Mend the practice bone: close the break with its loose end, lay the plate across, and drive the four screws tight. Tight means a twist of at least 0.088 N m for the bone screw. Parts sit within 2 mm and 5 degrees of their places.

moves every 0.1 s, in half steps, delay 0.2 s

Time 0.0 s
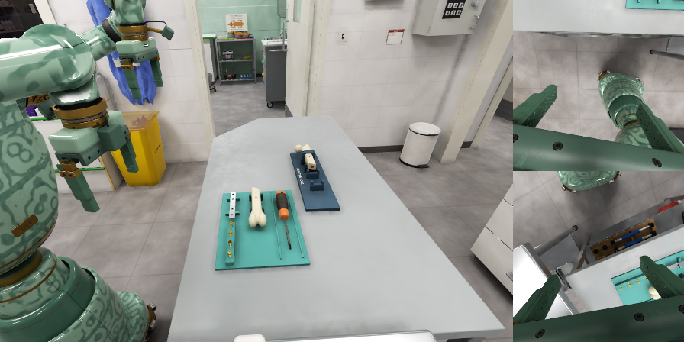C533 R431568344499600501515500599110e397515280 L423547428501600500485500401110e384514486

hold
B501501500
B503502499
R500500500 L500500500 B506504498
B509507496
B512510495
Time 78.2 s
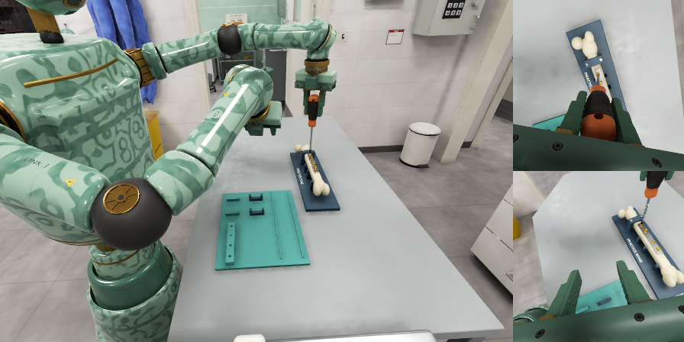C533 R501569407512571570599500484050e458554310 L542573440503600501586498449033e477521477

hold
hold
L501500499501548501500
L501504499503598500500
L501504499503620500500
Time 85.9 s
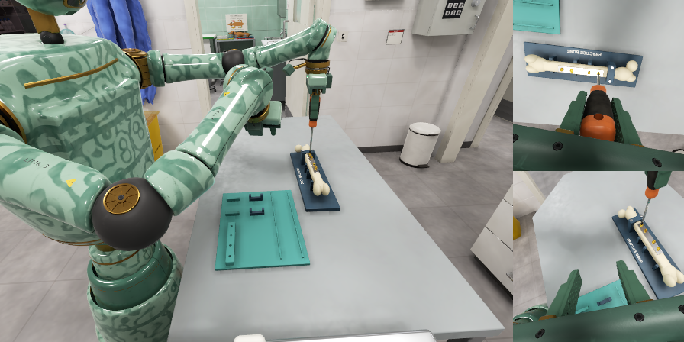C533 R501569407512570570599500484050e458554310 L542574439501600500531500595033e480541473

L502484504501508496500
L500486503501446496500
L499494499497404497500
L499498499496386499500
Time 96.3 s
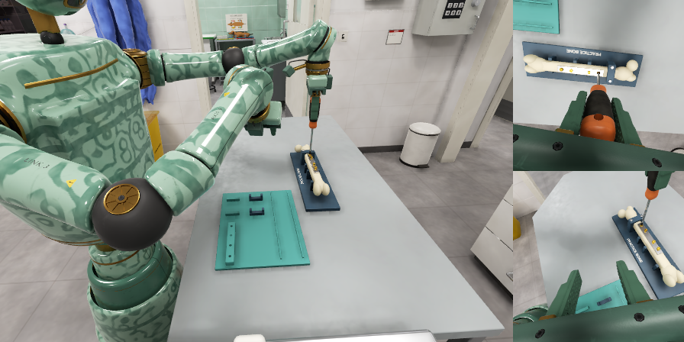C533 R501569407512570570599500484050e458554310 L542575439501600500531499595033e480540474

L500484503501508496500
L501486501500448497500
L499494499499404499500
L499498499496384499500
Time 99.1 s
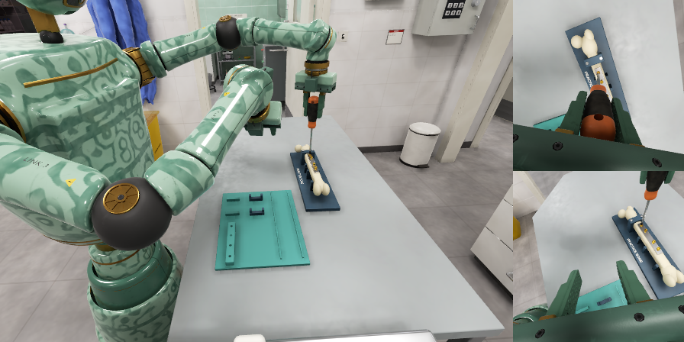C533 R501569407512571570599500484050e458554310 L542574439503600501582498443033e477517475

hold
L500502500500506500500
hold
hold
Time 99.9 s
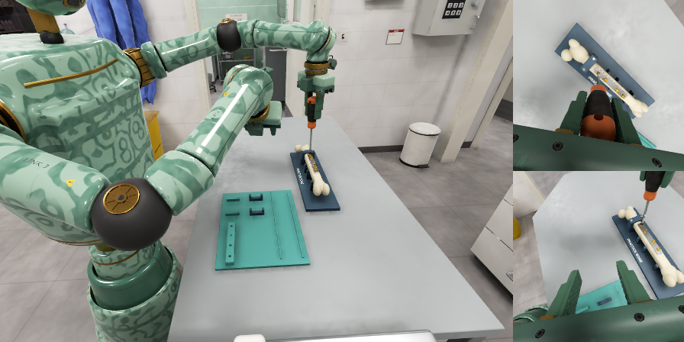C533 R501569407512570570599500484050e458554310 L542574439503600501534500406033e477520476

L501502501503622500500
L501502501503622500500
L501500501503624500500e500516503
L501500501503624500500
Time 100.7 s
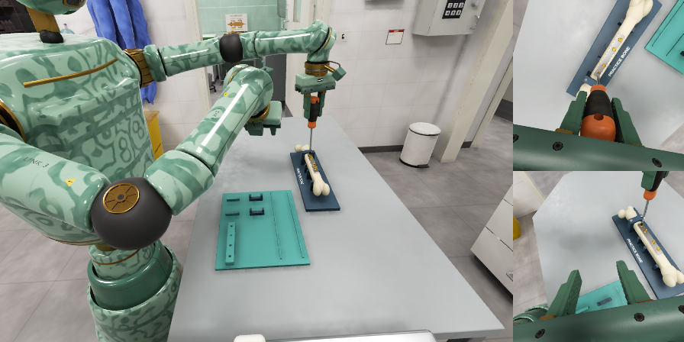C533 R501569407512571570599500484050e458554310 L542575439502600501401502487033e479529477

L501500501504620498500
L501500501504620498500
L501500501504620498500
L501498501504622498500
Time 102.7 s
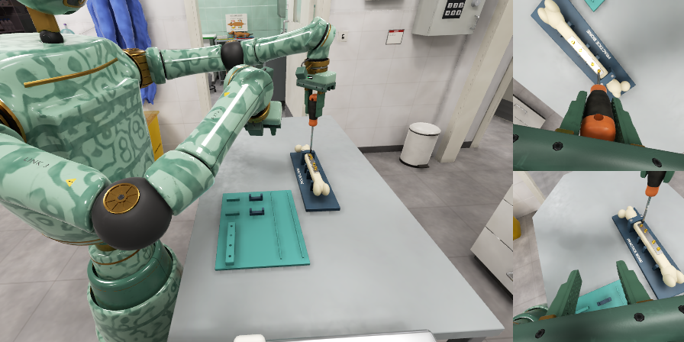C533 R501569407512571570599500484050e458554310 L542573440503600501423502564033e479531476

L497498500496380499500
L497498500497380500500
L497498500497382500500
L499500499497380500500
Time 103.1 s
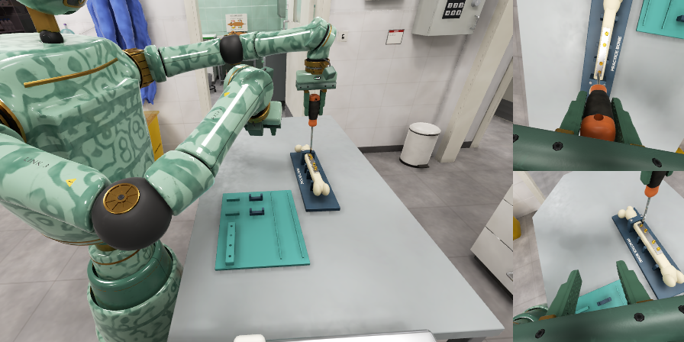C533 R501569407512571570599500484050e458554310 L542573440503600501402503481033e478527477

L499498499497380497500
L499498499499382499500
L496498499497382500500e494472497
L497498497496380499500
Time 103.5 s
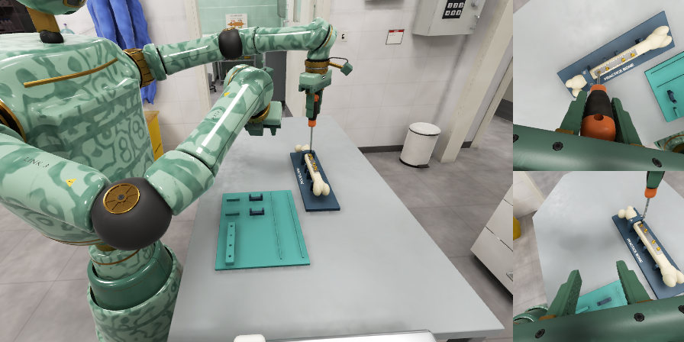C533 R501569407512571570599500484050e458554310 L542573440503600501453503412033e478523476

L499498499496380499500
L499498499497382500500
L500500500497380500500
L499502499499390499500
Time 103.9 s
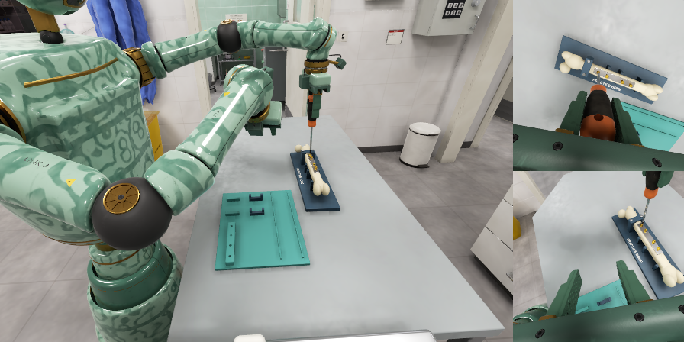C533 R501569407512571570599500484050e458554310 L542573439503600501539499408033e477517475

L497506500499432499500
L497508500500486500500
L499508501500546500500
L500502500503584500500e502514504
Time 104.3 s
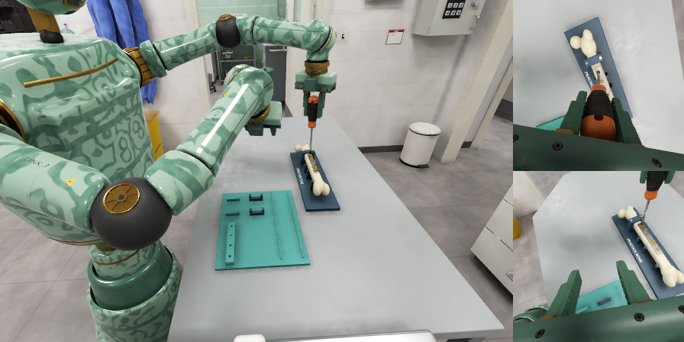C533 R501569407512570570599500484050e458554310 L542574439503600501585498448033e477516475

L500502500501564501500
L500502500500526500500
L499502501
hold
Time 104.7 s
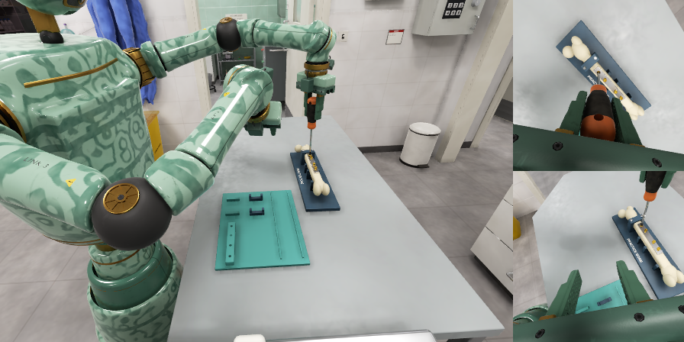C533 R501569407512571570599500484050e458554310 L542574439502600501557500418033e477518475

L500502500500510500500
L500502500501550501500
L497502500503594500500
L499502501503618500500
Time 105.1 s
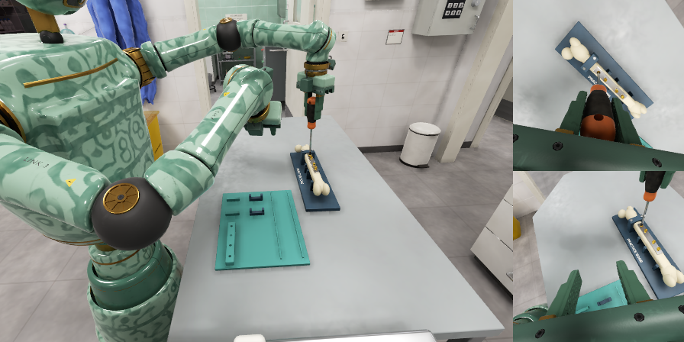C533 R501569407512571570599500484050e458554310 L542575439502600501551500414033e477519475

L500502503501622501500e502518504
L500502503501622501500
L499502501503622500500
L501502501504622501500
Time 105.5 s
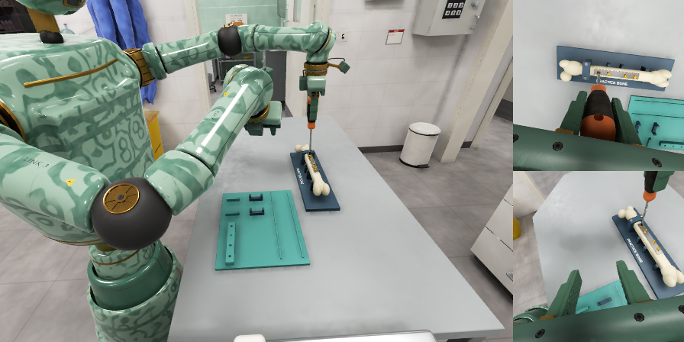C533 R501569407512570570599500484050e458554310 L542575440502600501469502405033e478523477

L501500501504622501500
L501500501503622500500
L500500503503622500500
L503500503503620500500
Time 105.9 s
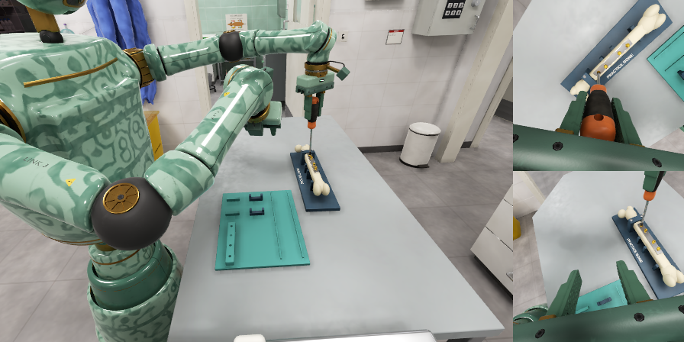C533 R501570407512570570599500484050e458554310 L542575439502600502406503465033e478528477

L501500501503620500500
L501500501504620498500e501516501
L501500501504622498500
L503500500504622498500
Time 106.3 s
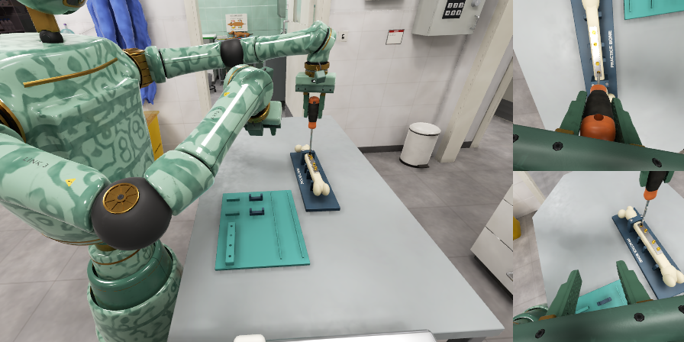C533 R501569407512570570599500484050e458554310 L542575440503600501414502551033e479532477

L500498500500474500500
hold
L497498500
hold
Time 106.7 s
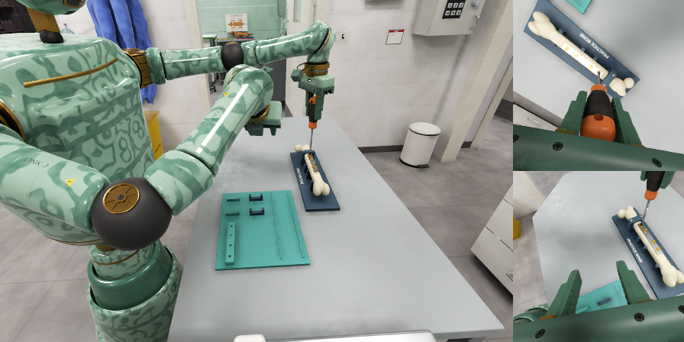C533 R501569407512570570599500484050e458554310 L542575440502600501430501571033e479533476

hold
L499502501501504499500
L499504501501512499500
L501504501501536499500
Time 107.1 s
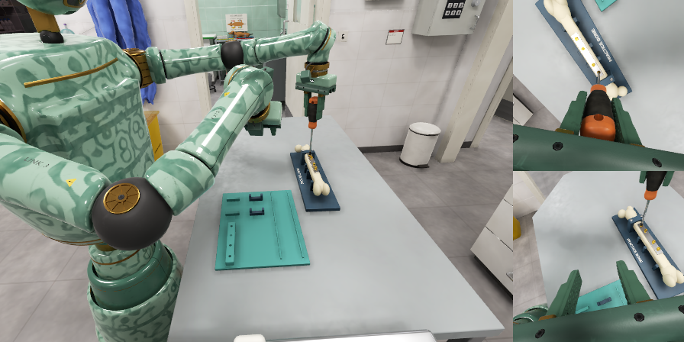C533 R501569407512570570599500484050e458554310 L542575440503600501428501570033e479533477

L501504501503556500500
L501504501503542500500
L501504501501518499500
hold
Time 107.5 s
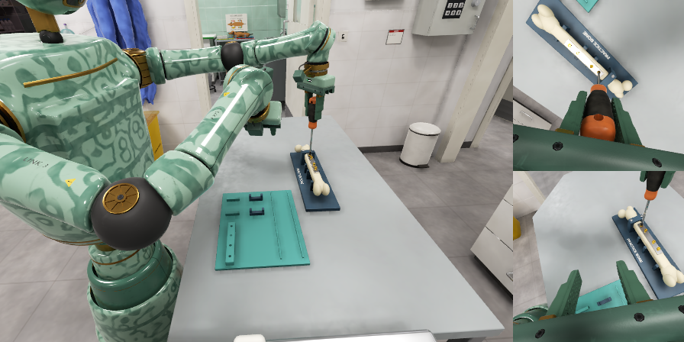C533 R501569407512570570599500484050e458554310 L542575439503600501450501587033e479534476

hold
L499496501501496499500
L499488501501484499500
L499480501500448497500
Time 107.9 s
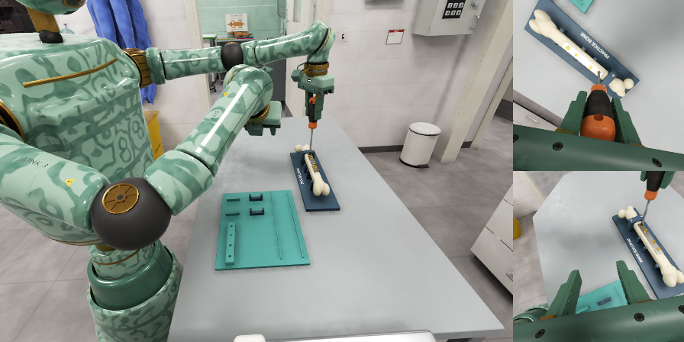C533 R501569407512570570599500484050e458554310 L542575439503600501451501587033e479534476

L497480500499412499500
L499486499496394499500
L498494496496390499500
L497498494497392500500
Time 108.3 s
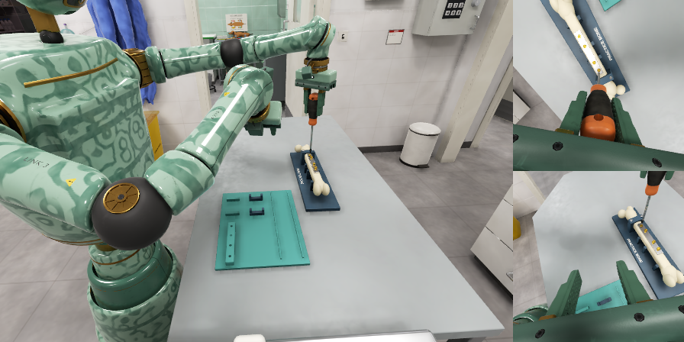C533 R501569407512570570599500484050e458554310 L542572440504600502412502548033e479530476

L496498493497392500500
L497498492497392497500
L497498489497392497500
L498498487496390499500e500476492
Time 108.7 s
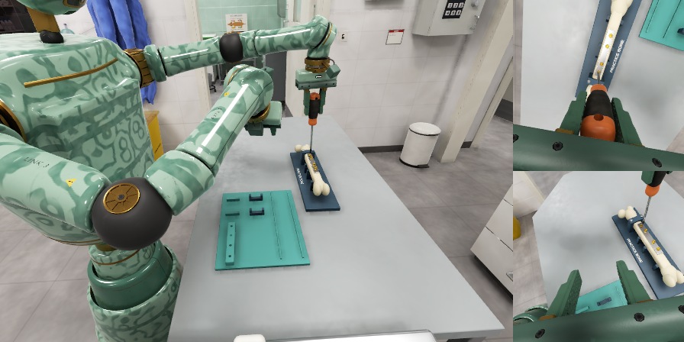C533 R501569407512570570599500484050e458554310 L542572438503600502405504470033e478526476

L497500486496392499500e501476490
L498498487497392500500e498474487
L498498487497392500500
L498498487496392499500
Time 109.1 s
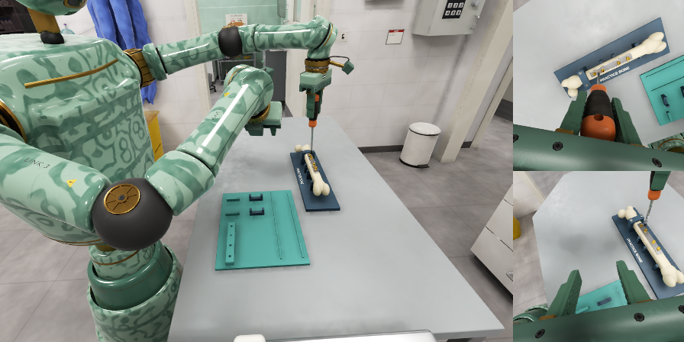C533 R501569407512571570599500484050e458554310 L542572436503600502455503410033e478521474

L498500490496390499500
L500498494496392499500
L498498496497392500500
L498496496499392499500
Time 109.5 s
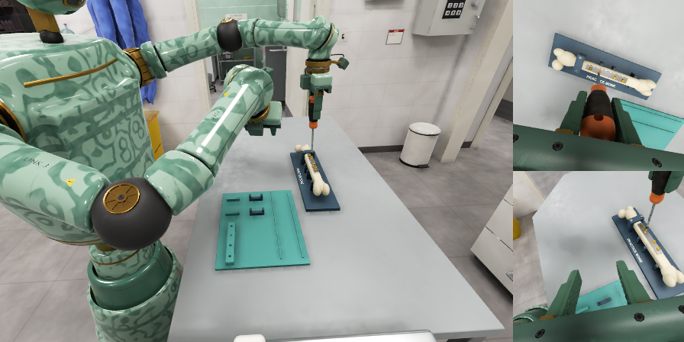C533 R501569407512571570599500484050e458554310 L542572434503600500534499406033e478517472

L500498497499398499500
L500500500499438499500e499498501
L499504501500488500500
L499506501500546500500
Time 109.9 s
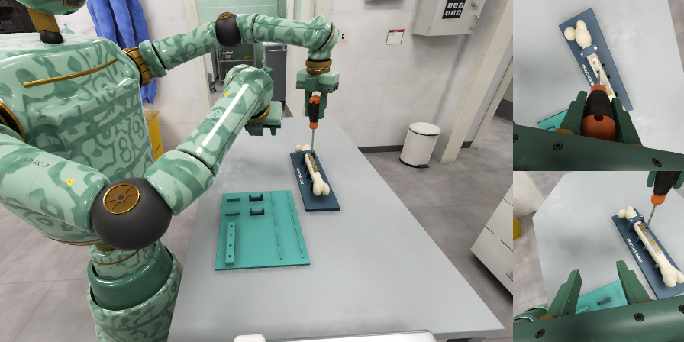C533 R501569407512570570599500484050e458554310 L542572433503600501585498447033e478514471

L499506501501584501500
L499504501503564500500
hold
hold
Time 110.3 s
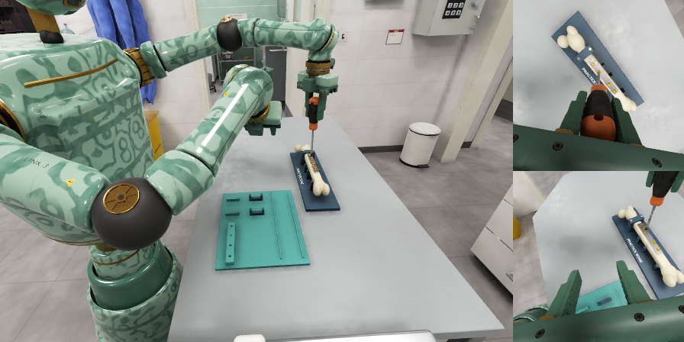C533 R501569407512570570599500484050e458554310 L542573433503600501557499418033e478518472

hold
L500504500501550499500
L499504501503600500500
L500504503503620500500
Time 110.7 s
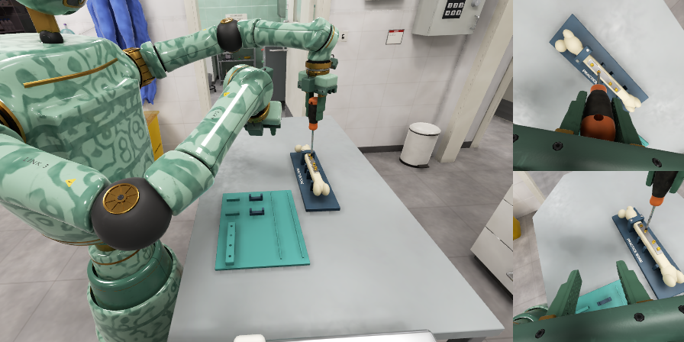C533 R501569407512570570599500484050e458554310 L542573433503600501544500410033e478519472

L500502503503620500500
L501502501503620500500e503518503
L501502501504622501500
L501502501503622500500
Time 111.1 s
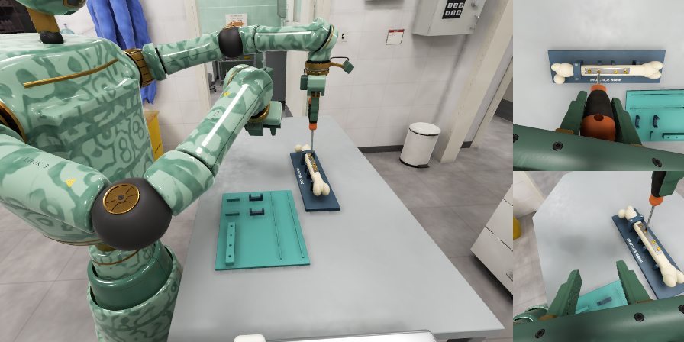C533 R501569407512571570599500484050e458554310 L542573434502600501458502409033e479523473

L501502501503620500500
L501502501503620500500
L503502500504622498500
L503502500504622498500
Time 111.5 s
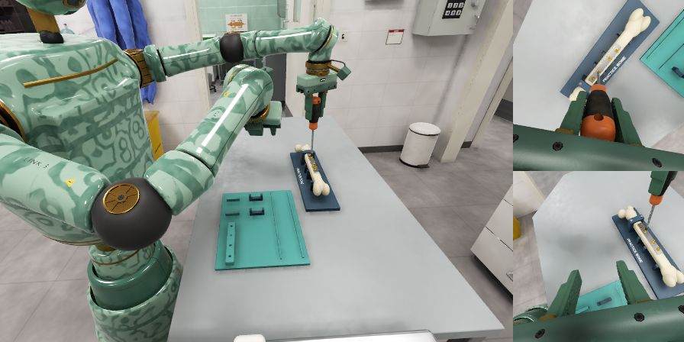C533 R501569407512571570599500484050e458554310 L542573434503600501403503475033e480528473

L503502500504622498500
L503502500503622500500
L503500500506622500500e500518497
L501498501504620498500
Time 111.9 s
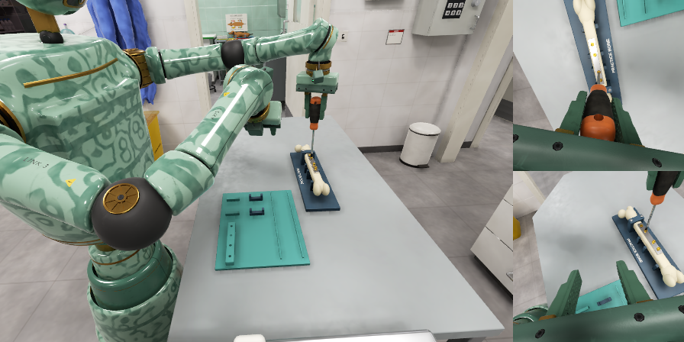C533 R501569407512571570599500484050e458554310 L542574434503600501420502561033e480533472

L501498501504622498500
L501498501506620500500
L501500499506620500500
L500500500506620500500
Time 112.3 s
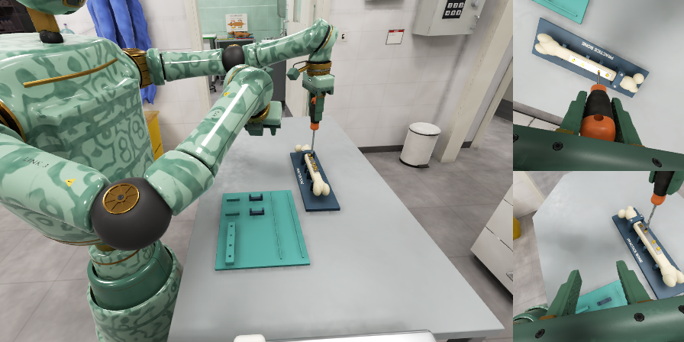C533 R501569407512571570599500484050e458554310 L542574433503600500498500600033e481537471

L500498503504612498500
L500490503504564498500
L501484501503508497500
L500486500501448496500
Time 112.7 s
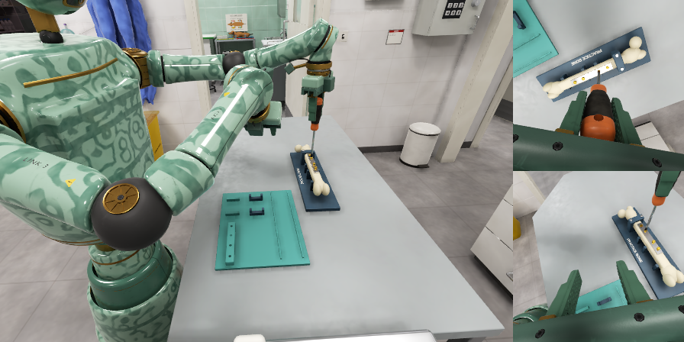C533 R501569407512571570599500484050e458554310 L542573433503600500565499576033e481541469

L497494500497404497500
L497498500496384499500
L499498501496380499500
L499498501496382499500
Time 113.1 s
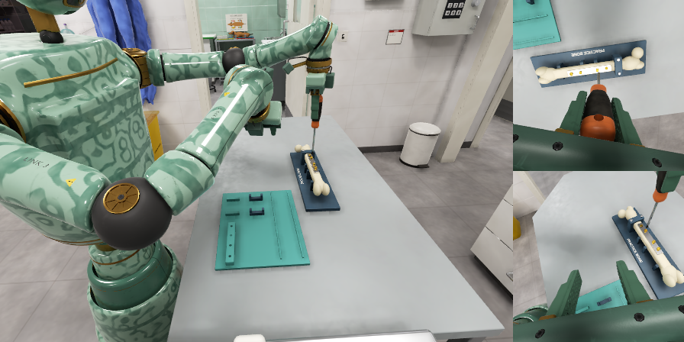C533 R501569407512571570599500484050e458554310 L543572433504600501512498599033e481537471

L497498500496382499500
L497498500496382499500
L496498502496382499500
L496498502496380499500
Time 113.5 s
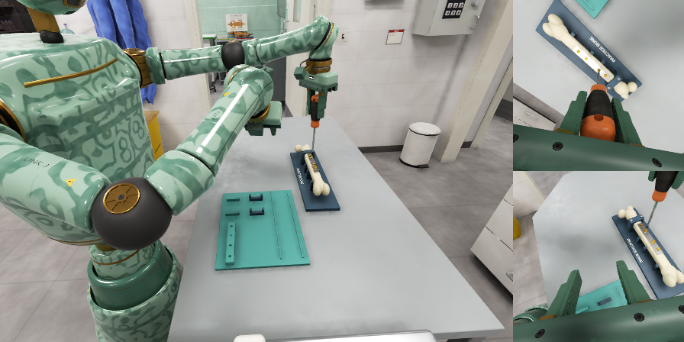C533 R501569407512570570599500484050e458554310 L542572434504600502431501572033e480532472

L497498500496380499500
L497498500496380499500
L496498499496382499500
L496498499496382499500
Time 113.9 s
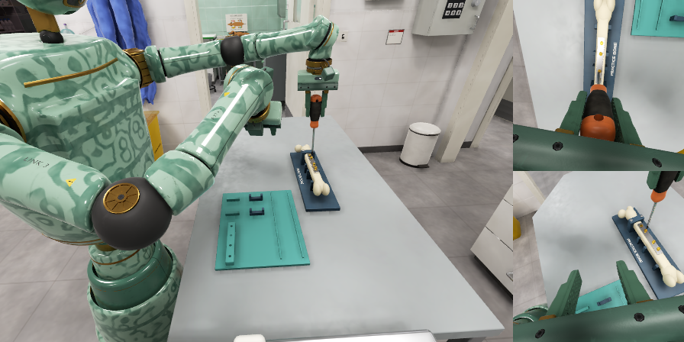C533 R501569407512570570599500484050e458554310 L542572434503600502400503492033e480528473

L497498497496380499500e494470500
L499498499497380500500
L499498499497382500500
L499500499496382499500
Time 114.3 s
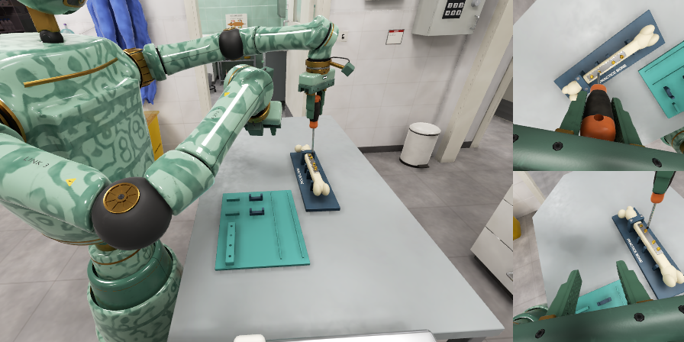C533 R501569407512570570599500484050e458554310 L542572434503600501444503417033e479522472

L497498497496380499500
L497498500497382500500
L499498499497382500500
L500500497497380497500
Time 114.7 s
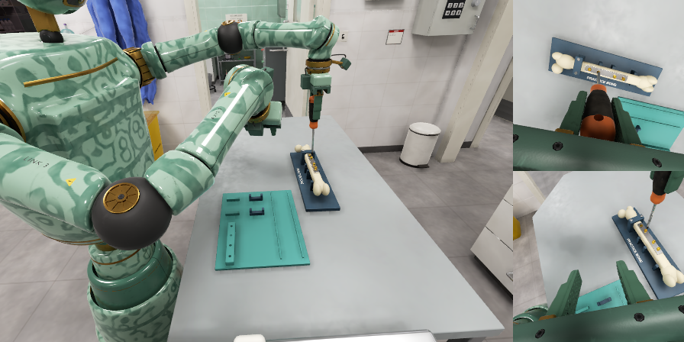C533 R501569407512571570599500484050e458554310 L542572433502600501528500404033e478518472

L499502499497388497500
L497506500499432499500
L497510500500486500500e501498499
L499506499501546501500e503506497
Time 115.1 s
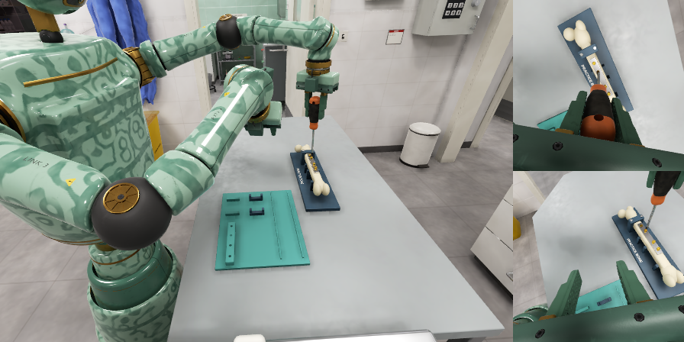C533 R501569407512570570599500484050e458554310 L542573433503600501585497447033e478515471

L499502501503584500500
L500502503503564500500
L500502503500526500500
hold
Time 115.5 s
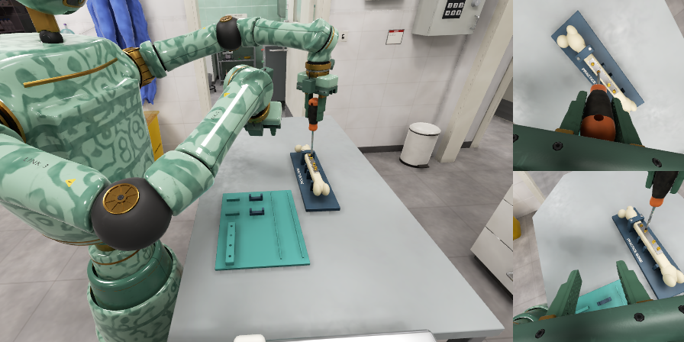C533 R501569407512570570599500484050e458554310 L542573433503600501558499418033e478517472

hold
L500502500503550500500
L497502500504600501500
L499502501504618501500
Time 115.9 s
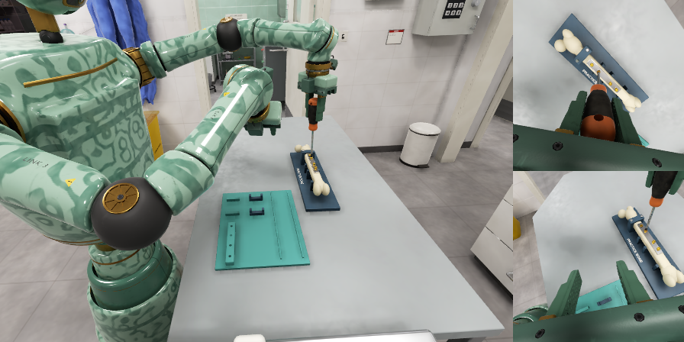C533 R501569407512570570599500484050e458554310 L542573433503600501544500410033e478518472

L499502504504620501500
L499502504504622501500e504522504
L502502504504622501500
L502502504504624501500
